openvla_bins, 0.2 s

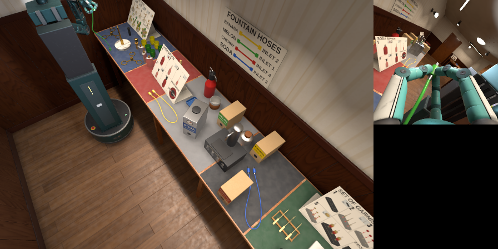R -703 -867 1505, 65 66 -38, -74 43 -52, 10, tips 0 -16 150, 6 3 146, -14 8 150. Base. Camera 1374, 2 -52 -86

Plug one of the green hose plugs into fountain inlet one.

128 128 128 128 128 128 0 128 128 128 129 128 129 128 128 128 112 128 129
